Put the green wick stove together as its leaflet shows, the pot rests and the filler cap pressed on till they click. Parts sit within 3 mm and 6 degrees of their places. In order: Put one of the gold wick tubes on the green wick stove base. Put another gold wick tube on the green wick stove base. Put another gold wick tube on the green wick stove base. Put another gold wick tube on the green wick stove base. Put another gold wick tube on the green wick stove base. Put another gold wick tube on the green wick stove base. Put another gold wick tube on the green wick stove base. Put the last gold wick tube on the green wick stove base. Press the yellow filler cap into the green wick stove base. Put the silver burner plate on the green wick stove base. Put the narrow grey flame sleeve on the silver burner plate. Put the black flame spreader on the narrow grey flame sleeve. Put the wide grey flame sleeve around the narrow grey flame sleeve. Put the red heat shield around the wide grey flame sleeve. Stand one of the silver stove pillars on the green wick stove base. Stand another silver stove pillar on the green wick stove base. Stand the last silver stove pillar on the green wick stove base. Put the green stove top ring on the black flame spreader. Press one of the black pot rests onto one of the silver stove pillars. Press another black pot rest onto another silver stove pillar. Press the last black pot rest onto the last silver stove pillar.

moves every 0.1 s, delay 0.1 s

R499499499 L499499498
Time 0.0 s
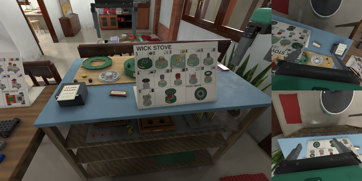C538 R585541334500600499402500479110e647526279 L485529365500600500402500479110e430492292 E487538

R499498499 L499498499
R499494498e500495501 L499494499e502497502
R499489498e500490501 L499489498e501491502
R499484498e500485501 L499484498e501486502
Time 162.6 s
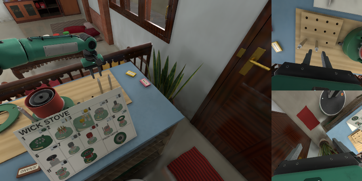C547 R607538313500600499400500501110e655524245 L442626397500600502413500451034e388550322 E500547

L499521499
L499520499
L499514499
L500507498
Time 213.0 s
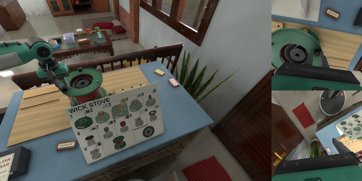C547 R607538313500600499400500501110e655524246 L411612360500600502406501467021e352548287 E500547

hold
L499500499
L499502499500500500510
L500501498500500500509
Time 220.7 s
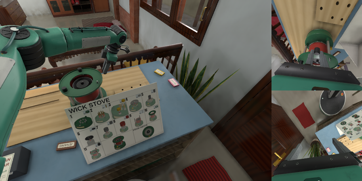C547 R607538313500600499400500501110e655524245 L456609394456589488529501404020e417543332 E500547

L497487497500516500500
L497487495500518500500
L496488494500518500500e490487495
L496489493499518500500
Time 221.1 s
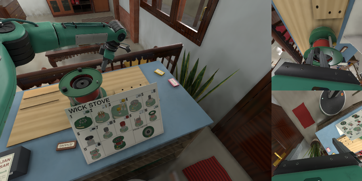C547 R607538313500600499400500501110e655524245 L455604392454589500503501400020e412537330 E500547

L496491492499518500500
L496491491500518500500
L496492490500518500500
L496492490500517500500
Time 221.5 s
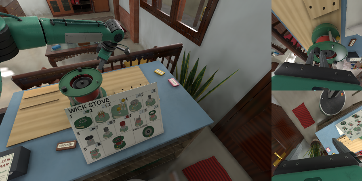C547 R607538313500600499400500501110e655524245 L453601389455589512476501403020e405533327 E500547

L496493490500517500500
L496494489500518500500e484492491
L496495489500518500500e484493491
L496496489499518500500e483496491
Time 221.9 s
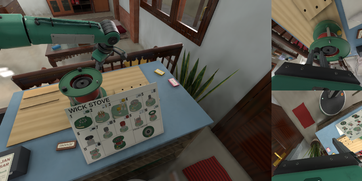C547 R607538313500600499400500501110e655524245 L452598384460588525448501414020e397530323 E500547

L496496489499518500500e482497490
L496496488500518500500e481497489
L496497488500518500500e481499489
L496498488500517500500e482499489
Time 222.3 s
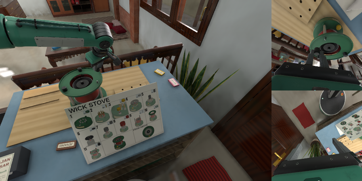C547 R607538313500600499400500501110e655524245 L451597380467589533429500429020e389528318 E500547

L496499488500517500500
L497501488500518500500
L497503489500518500500
L497505489500517500500
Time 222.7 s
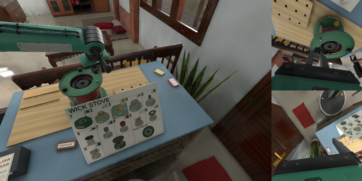C547 R607538313500600499400500501110e655524246 L450598376477588541413500450020e381529313 E500547

L498508492499515500500
L499511495499512500500
L499509498500507499500
L499506499
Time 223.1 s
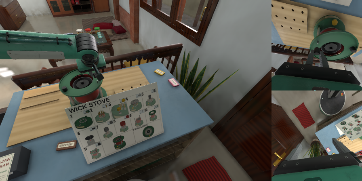C547 R607538313500600499400500501110e655524246 L450602374484589543406500467020e376532311 E500547

hold
hold
hold
L499506499e502500502
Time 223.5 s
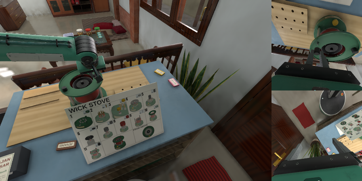C547 R607538313500600499400500501110e655524246 L449603374485589544406500467020e376533311 E500547

L499512499500501500500
L499513499
L499511499
L499509499
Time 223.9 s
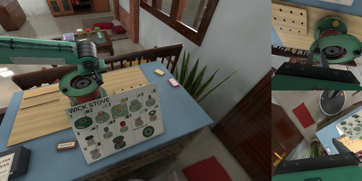C547 R607538313500600499400500501110e655524246 L449609374485589544405500468020e376535311 E500547

L499508499
L499509499
L500510499
L500510499
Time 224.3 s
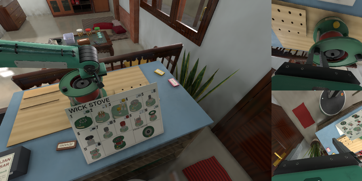C547 R607538313500600499400500501110e655524246 L449612375485588544405500468020e376537312 E500547

L499511498
L498512498
hold
hold
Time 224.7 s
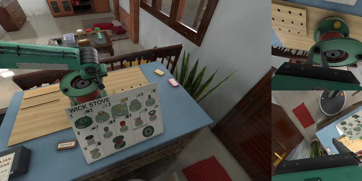C547 R607538314500600499400500501110e655524247 L450612375485588545405500468021e376537313 E500547

L497503499
L497497499e501495499
L498495499
L499495498
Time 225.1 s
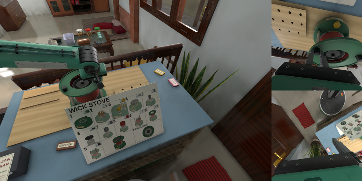C547 R607538313500600499400500501110e655523245 L449611374485589543405500468020e377536312 E500547

hold
hold
hold
L500500498
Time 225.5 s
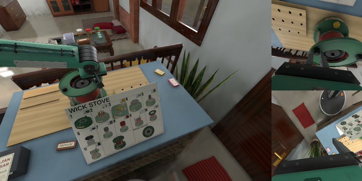C547 R607538313500600499400500501110e655524245 L449611374486589544405500468020e376536312 E500547

L500501498500500500510
L499501498
hold
L499500499
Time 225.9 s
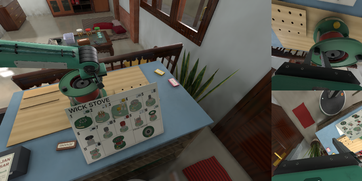C547 R607538313500600499400500501110e655524246 L449612374485589544405500468030e376536312 E500547

L499498500
L499491499
L498482498
L493478496499500500500
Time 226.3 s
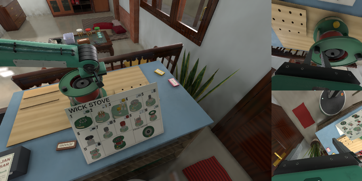C547 R607538313500600499400500501110e655524245 L449608374485589544405500468030e376534311 E500547

L484478493497500499500
L471482489495500498500
L459487485493500497540e470499470
L453491482492500497500e468503466
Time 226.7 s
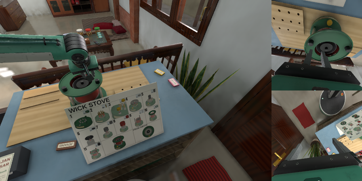C547 R607538313500600499400500501110e655524246 L438601370488592537405500468032e366533302 E500547

L451495481492500498500e468507464
L451498481492500498500e471510464
L451499481492499498500e473512464
L451500481493499497500e476513464
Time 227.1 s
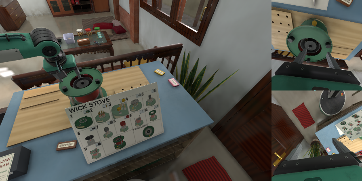C547 R607538313500600499400500501110e655524246 L417599363491596526405500468070e353537286 E500547

L451501480493500497500e479511464
L450502480492500498500
L450502481492500498500
L451503481492500498500
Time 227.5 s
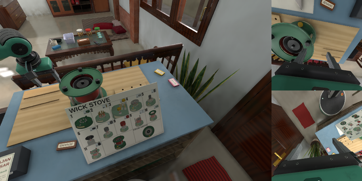C547 R607538313500600499400500501110e655524246 L396600355495599515405501468070e344543270 E500547

L452504481492499498500
L456504482493499498500
L462503484494500498500
L470502488495500499500
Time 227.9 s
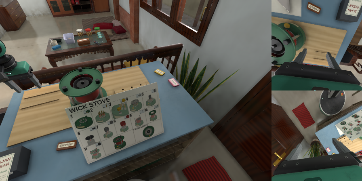C547 R607538313500600499400500501110e656524246 L375602347499600504405501468070e340549259 E500547

L479502491497500500500
L487501494498500500500
L493500496
hold
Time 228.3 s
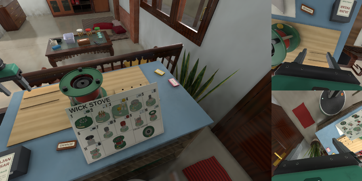C547 R607538313500600499400500501110e656524246 L370603346500600501405500468070e340550256 E500547

hold
hold
hold
hold
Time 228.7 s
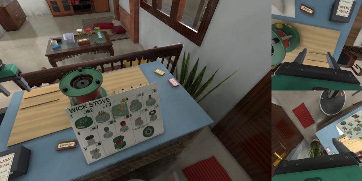C547 R607538313500600499400500501110e655524246 L370603346500600501405500467070e340551256 E500547

L501499499
hold
hold
hold
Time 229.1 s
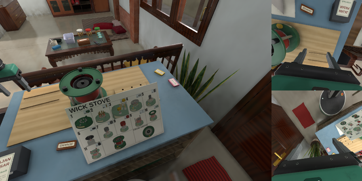C547 R607538313500600499400500501110e655524246 L370603346499600501405500467070e340550257 E500547

done
